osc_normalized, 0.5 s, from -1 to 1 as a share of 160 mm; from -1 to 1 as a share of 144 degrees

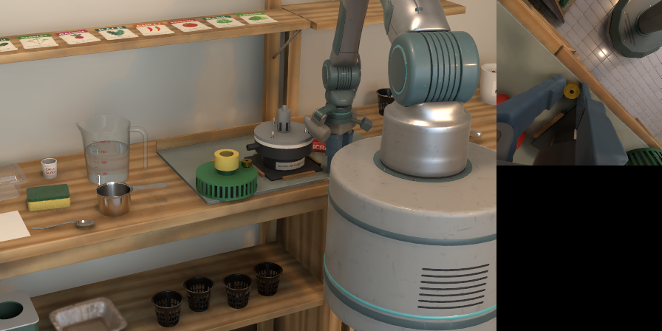R 578 10 22, 1 0 -100, -73 69 -1, 24. Base. Camera -1252 515 867, 90 -14 -41, -15 -99 2

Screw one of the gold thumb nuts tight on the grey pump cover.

[0.001, 0.000, 0.122, 0.000, 0.000, 0.000, 0.60, 0.000, 0.000, 0.000]
